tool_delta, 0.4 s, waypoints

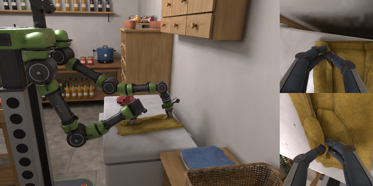R -44 598 1158, -7 91 41, 18 42 -89, 0, tips 0 -9 145, 12 5 147, -12 5 147. L 218 603 1292, 23 85 48, 27 42 -87, 0, tips 0 4 146, 12 -8 147, -12 -7 147. Base. Camera 1484, 0 32 95, 100 -1 0

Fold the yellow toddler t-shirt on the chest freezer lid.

R500499500t500528483i500476487m500477487 L499500501500500500501t500484492i500513494m500511495 B500500500
